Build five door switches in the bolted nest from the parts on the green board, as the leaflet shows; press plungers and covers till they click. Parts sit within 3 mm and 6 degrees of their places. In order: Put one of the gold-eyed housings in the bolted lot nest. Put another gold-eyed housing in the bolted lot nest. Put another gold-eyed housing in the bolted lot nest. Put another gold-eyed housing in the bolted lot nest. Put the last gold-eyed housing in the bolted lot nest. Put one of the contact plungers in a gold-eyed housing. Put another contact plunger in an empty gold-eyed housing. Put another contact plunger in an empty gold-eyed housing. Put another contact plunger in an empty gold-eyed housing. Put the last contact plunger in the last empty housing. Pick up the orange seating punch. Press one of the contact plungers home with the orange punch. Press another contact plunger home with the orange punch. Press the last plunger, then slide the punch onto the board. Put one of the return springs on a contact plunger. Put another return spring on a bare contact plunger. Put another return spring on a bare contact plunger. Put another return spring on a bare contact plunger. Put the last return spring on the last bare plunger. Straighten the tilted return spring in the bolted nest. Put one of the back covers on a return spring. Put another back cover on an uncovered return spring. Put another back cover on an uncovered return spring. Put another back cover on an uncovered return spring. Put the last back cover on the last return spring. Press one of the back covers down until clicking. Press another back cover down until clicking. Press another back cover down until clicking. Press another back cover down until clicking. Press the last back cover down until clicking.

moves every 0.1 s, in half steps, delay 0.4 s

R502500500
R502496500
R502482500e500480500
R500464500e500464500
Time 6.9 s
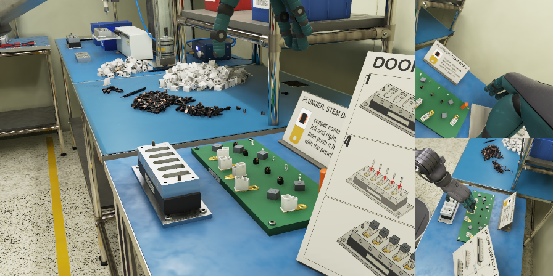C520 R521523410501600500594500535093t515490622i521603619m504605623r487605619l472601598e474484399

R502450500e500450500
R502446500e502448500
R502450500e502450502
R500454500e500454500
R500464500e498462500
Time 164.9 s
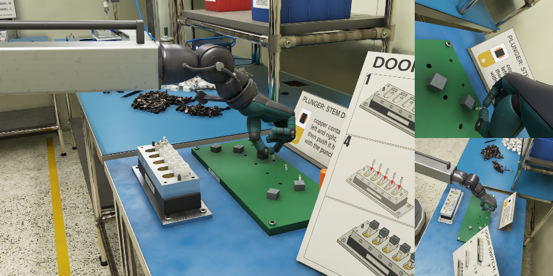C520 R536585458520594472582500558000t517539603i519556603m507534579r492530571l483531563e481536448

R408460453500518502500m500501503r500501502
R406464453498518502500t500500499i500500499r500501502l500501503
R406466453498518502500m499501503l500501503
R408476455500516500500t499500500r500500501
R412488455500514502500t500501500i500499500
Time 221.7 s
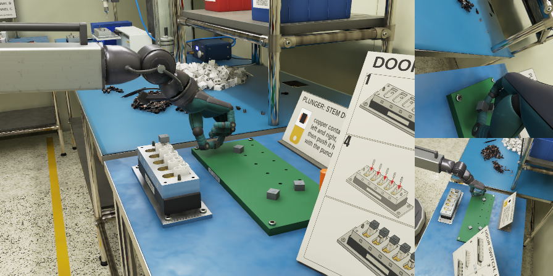C520 R507585474525594476569499572000t518533604i518561605m506534581r492530573l483531564e454536455

R460458440500536500500
R460468440500534500500
R458488436498532500500
R460504440498526502500
R469512451498518502500
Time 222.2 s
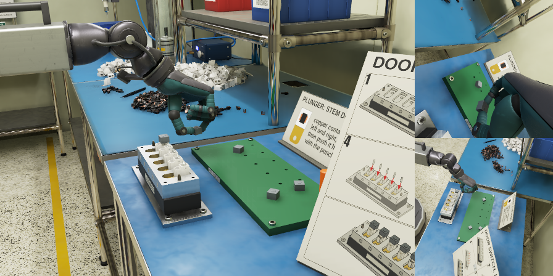C520 R497573459519594472585499553000t518533604i519561605m506533576r492529570l483531561e442526448

R481512470500512502500
R493506485
R498502496
hold
hold
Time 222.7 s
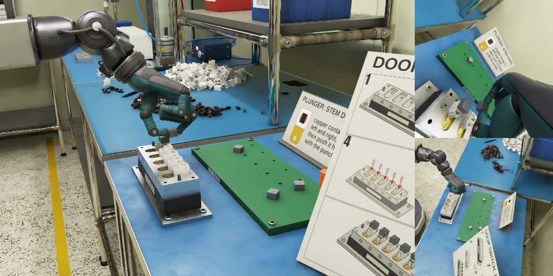C520 R486570444512594468595498531000t518533604i519561605m506533575r492529570l483531561e431523441

R500506500491502489500
R498510500484504478500
R496510502484502476500
R498508504488500481500
R500506502
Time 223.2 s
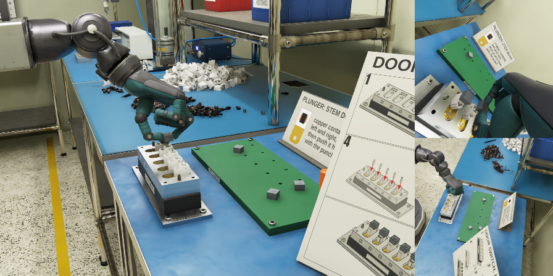C520 R485571442511594467596498528000t518533604i519561605m506533575r492529570l483531561e430524440

R502506498
R504504496
R506504497504500504500
R506504497507500509500
R504502496509500513500
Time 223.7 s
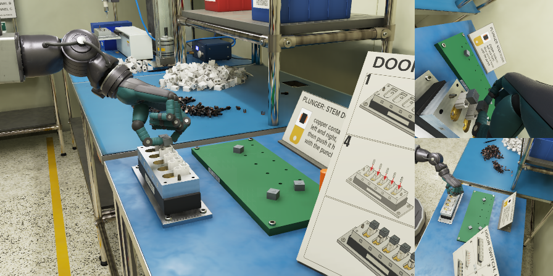C520 R484572443525587458595487528000t518533604i519561605m506533575r492529570l483531561e423530444

R504502498508500517500
R504502498508500517500
R502502498507500513500
R500502500505500507500
hold
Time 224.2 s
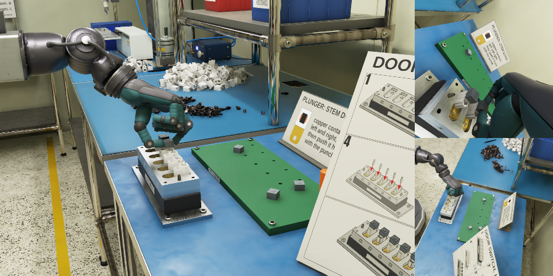C520 R485573442519591462596492527000t518533604i519561605m506533575r492529570l483531561e426529443

hold
hold
Rt500501499i500498499
Rt499500500i500501500r500500499
Rt500499500r500500499
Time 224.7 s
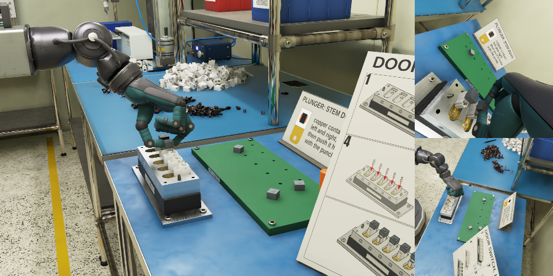C520 R485574442512593466596498527000t518533604i519561605m506533575r492529570l483531561e430527441

Rr499500500
Rt500498500i500501500r499500500
Rt500498500r500500499
Rt500495501i499504500r500500499
Rt500497500m500500502r500500501l500500501
Rt500499500m500501503r500501503l499501504
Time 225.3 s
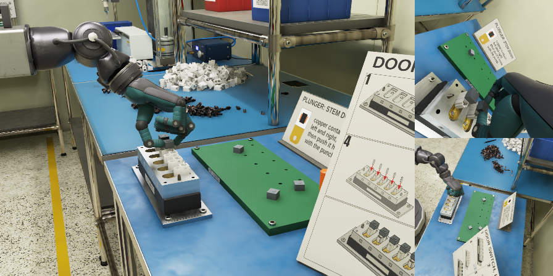C520 R485574442512593466596498527001t517532604i519563605m506533575r492529570l483531561e430527441

Rm500503505r500500504l499501505
R502498500m500502505r500501503
R502494498i500499500r500501503
R502488498m500501503r500501503l500501502
R502482498m500501503r500501503l500501504
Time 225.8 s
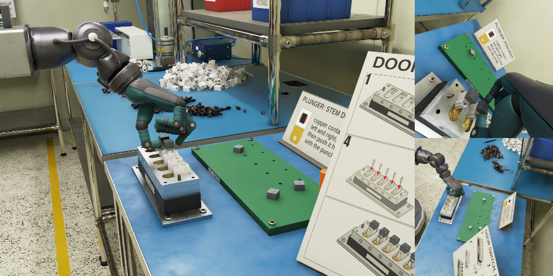C520 R485574442512593466596498527007t517529604i518567605m506534578r492530572l482531564e430527441

R521480494500502502500t500498500i500502500
R554482485500508502500m500501502
R587492476500514500500m500500502
R603504470500518500500
R608516468502520500500m500500502
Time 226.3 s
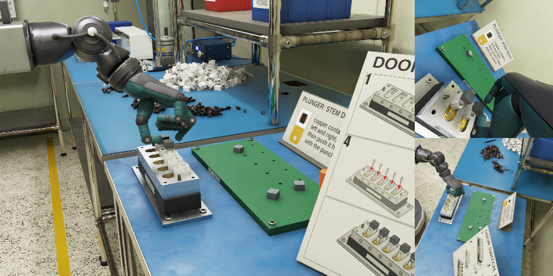C520 R485571442512593466596498527007t517529604i518566605m507536583r492531577l482532569e430525441

R610524468502522500500
R610532468500522500500
R608534468500522500500
R604534468500522500500
R601534472500520498500
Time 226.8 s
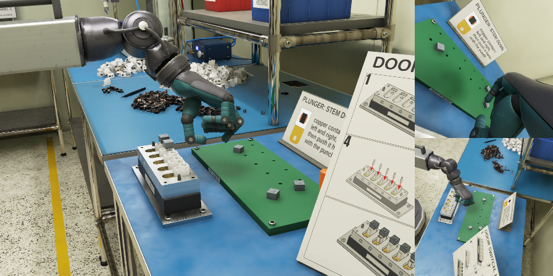C520 R508571435505594466599499513010t518527604i518568605m507536586r492531578l482532570e451524440

R589534474500516498500
R568532480500512498500
R539524488
R516510496
hold
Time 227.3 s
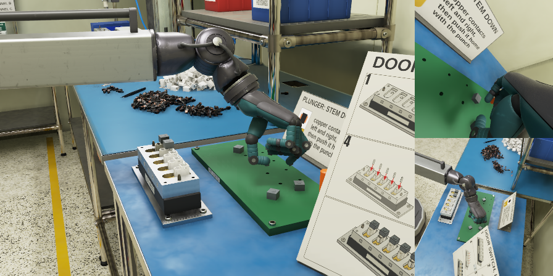C520 R535580428498594466600500494011t518527604i518569605m507536587r492531578l482532570e481530439

hold
R500500500
hold
R500502498
R500508498
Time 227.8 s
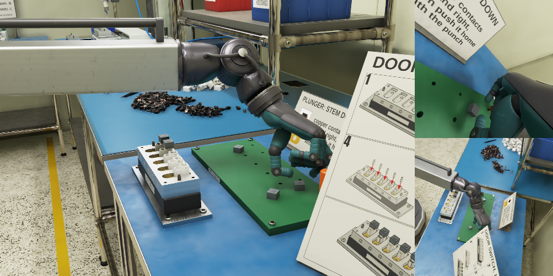C520 R542583426497594466600500490011t518527604i518569605m507536587r492531578l482532570e491535438

R500514500
R500518500500498500500
R500518500
R500516500
R500514500
R500510500
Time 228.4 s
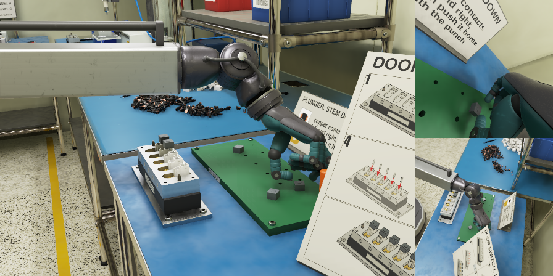C520 R542585426497594466600500490011t518527604i518569605m507536587r492531578l482532570e491536438

hold
hold
Rt500502500i500498500
Rt500505500i500495500
hold
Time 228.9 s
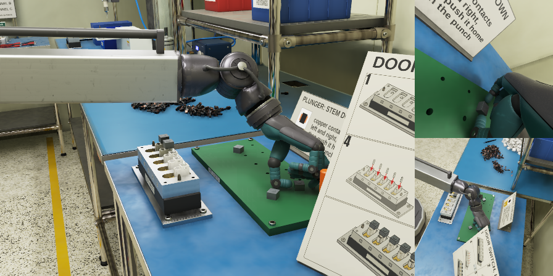C520 R542589426497594466600499491011t518527604i518568605m507536587r492531578l482532570e491540438

Ri501495500
Rt500502500i501495499
hold
Rt500498499i500499499
Rt500501498i500497498m500499497r500499497l501499499
Rm500498496r500499496l501499496
R500496498t500503499m500498496r500499496
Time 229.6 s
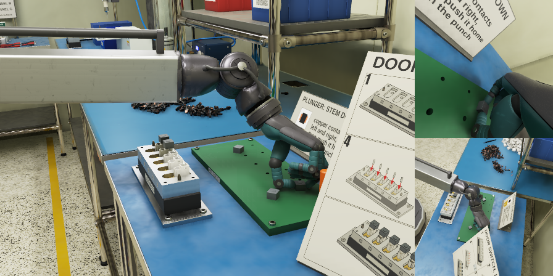C520 R542589426497594466600500491002t518532604i519562605m507536587r492531578l482532570e491540438

R498490500t500503499i500497499m500498496r500499496l501499496
R482474502500498500500m500498496r500499496l501500496
R459460508500494500500m500499496r500499496
R428454513500488500500i501496498m500499496r500499496l501500498
R408454517500480500500
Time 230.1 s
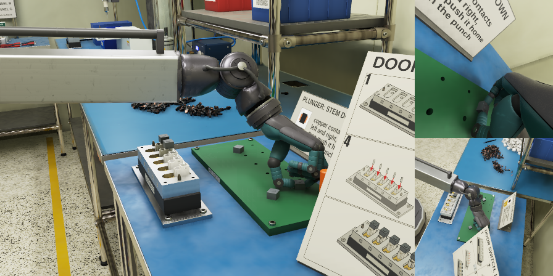C520 R542589425497594466600500491000t518532603i519561604m507535583r492530575l482531567e491539438

R398456518500476500500t500501499m500500497r500500497l501500499
R396458518500474502500
R396458516500474502500
R396462516500474502500
R396478518502476500500
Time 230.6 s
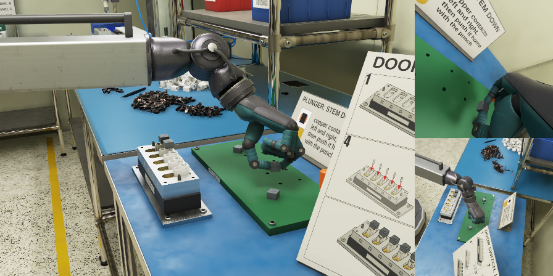C520 R528579428501594466600499500000t518533604i519561605m507533577r492529570l483531562e476531437

R400494519502478500500
R416506514500484502500
R439508510500490502500
R467506507500494502500
hold
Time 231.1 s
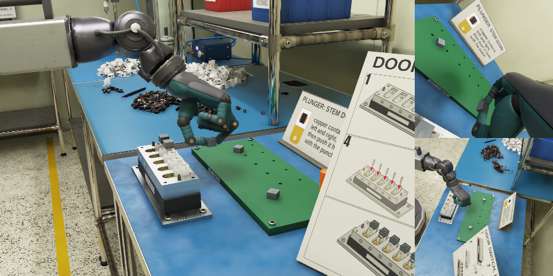C520 R501570433510594467597498523000t518533604i519561605m507533576r492529569l483531561e446523435

hold
hold
R498506498493502491500
R496512500488502481500
R496512502486502477500
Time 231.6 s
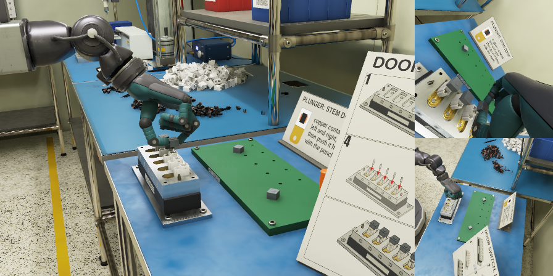C520 R488571435512594467595498531000t518533604i519561605m507533576r492529569l483531561e432524434

R496510502490500481500
R500506502493500489500
R502504500
R504504498500500502500
R504504496504500504500
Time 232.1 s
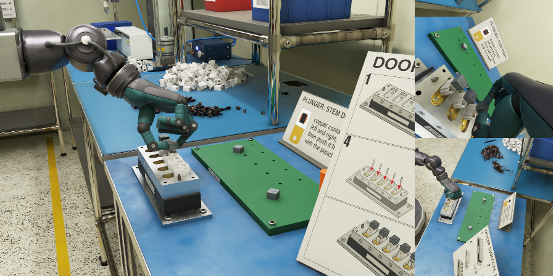C520 R487572435521590461595491531000t518533604i519561605m507533576r492529569l483531561e428528436

R506502497505500509500
R506502497509500513500
R506502499510500517500
R504502498510500517500
R502502498507500513500
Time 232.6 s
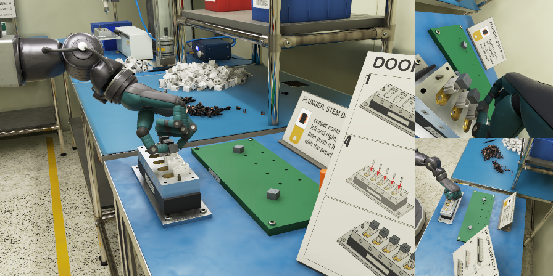C520 R488573435525588459594488531000t518533604i519561605m507533576r492529569l483531561e426530437

R500504500503500506500
hold
hold
hold
Rt500501500i500498499
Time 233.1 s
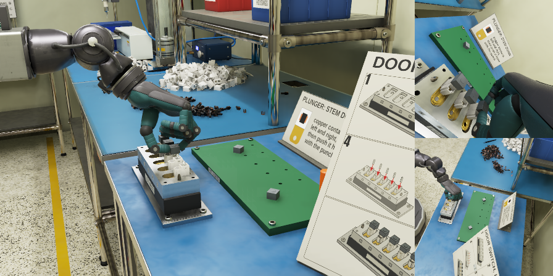C520 R488574435513593466595498530000t518533604i519561604m507533576r492529569l483531561e432527434

Rt500500501i500501500r500500499
Rt500499500r500500499
Rr499500500
Rt500498500i500501500r499500500
Rt500498500r500500499
